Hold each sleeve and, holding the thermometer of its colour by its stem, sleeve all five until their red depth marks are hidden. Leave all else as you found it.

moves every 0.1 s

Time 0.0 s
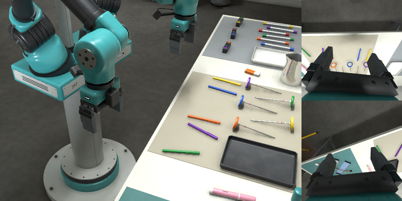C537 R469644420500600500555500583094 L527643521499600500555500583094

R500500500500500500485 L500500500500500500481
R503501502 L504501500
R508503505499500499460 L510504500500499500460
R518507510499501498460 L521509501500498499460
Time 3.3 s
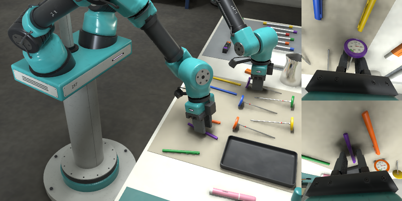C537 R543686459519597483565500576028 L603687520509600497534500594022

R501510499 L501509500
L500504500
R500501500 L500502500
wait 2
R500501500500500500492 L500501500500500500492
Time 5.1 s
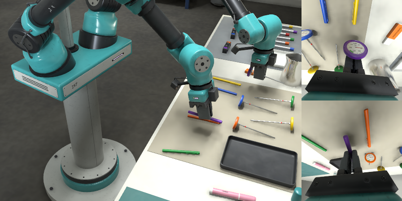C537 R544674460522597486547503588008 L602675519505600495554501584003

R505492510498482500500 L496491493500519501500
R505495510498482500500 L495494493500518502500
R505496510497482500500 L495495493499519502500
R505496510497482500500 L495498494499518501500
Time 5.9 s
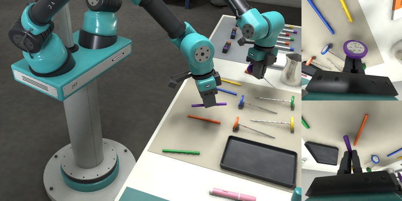C537 R548668469528596492493511599008 L598670513498600492591505540003

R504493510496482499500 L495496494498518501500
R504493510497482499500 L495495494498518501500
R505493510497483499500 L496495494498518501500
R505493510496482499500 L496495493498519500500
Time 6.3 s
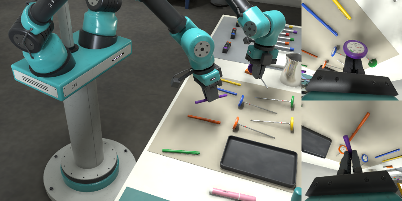C537 R551664474532595495464517592008 L596668510493599489599508509003

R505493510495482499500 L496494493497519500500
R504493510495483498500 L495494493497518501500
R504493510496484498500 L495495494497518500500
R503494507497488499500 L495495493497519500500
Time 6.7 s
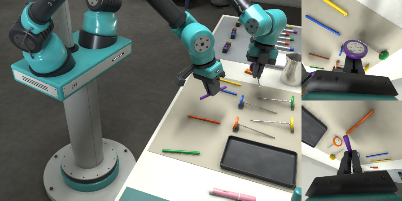C537 R553661478535593497442524578008 L594666507490599487598508481003

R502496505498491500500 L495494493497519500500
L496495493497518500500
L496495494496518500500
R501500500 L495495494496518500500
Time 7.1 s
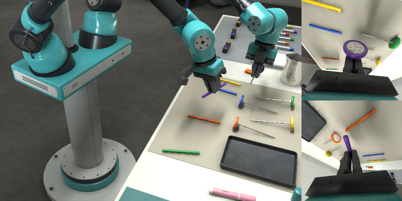C537 R553660480536593498436526572008 L592663504486598485588506453003

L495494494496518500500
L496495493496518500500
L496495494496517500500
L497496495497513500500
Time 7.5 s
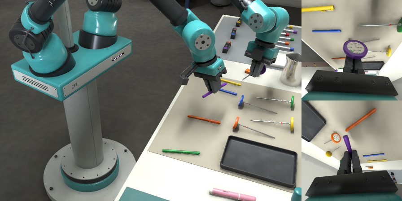C537 R553660480536593498436526573008 L590661501482597484574502433003

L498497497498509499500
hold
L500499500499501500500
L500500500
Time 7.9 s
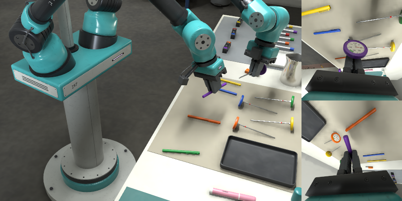C537 R553660480536593498436526573008 L589660500481597483566500425003

L500500500500500500500
L499500500
L496502502502500498500
L491504505503500496500
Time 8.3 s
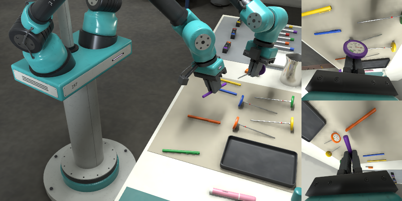C537 R553660480536593498436526573008 L588661501483597484566500425003

L485507508504501495500
L482508509505501494500
L486505504504500496500
L492502499502500498500
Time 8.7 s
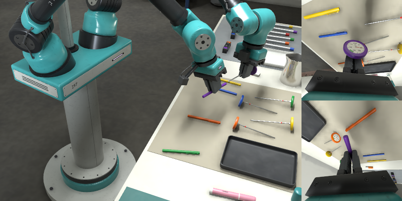C537 R553660480536593498436526573008 L582663504489599490566500425003

L496501498
hold
L500500500
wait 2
L498500498
L497500497500499500500
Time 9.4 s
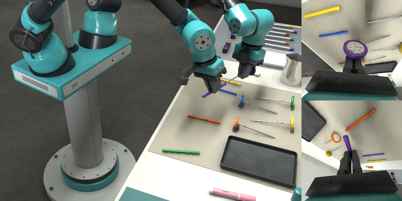C537 R553660480536593498436526573008 L580664503490599490566500425003

L495500496
L494500495
L490500491
R501500501500499499500 L485500486
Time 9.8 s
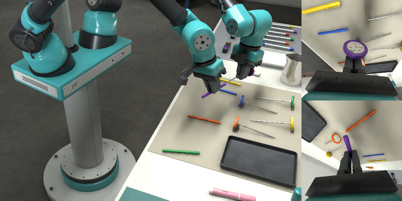C537 R552660479535594498436525573008 L579664501491599491567499425003

L480500482
L476501480
L484501486
L493500493500500500500
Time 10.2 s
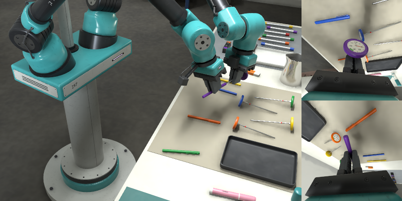C537 R553660479536593499436526572008 L571664495490599491566500425003

L497499497
hold
hold
L501500500
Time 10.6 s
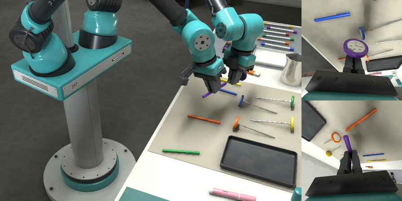C537 R553660479536593499436526572008 L570664494490599491566500425003

L501500500500500500515
hold
hold
hold
hold
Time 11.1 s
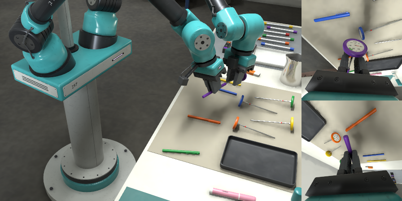C537 R553660479536593499436526572008 L570664494490599491566500425018

L500498501498500503500
L500496501495500506500
L501494501492500508500
L501492501490500510500
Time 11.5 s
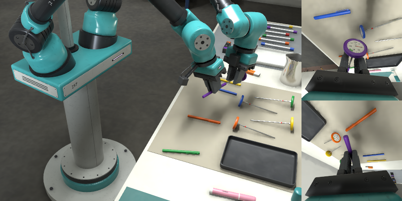C537 R553660479536593499436526572008 L570662494482597484566500425018

L502491502490500511500
L502492502490501511500
L501494501493501509500
L501497501496500506500
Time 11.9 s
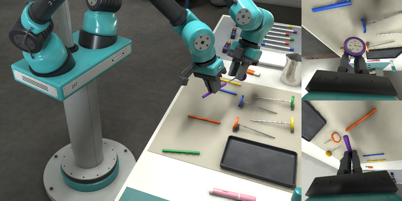C537 R553660479536593499436526572008 L571659495469591472565499424018

hold
L500499500499500501500
hold
hold
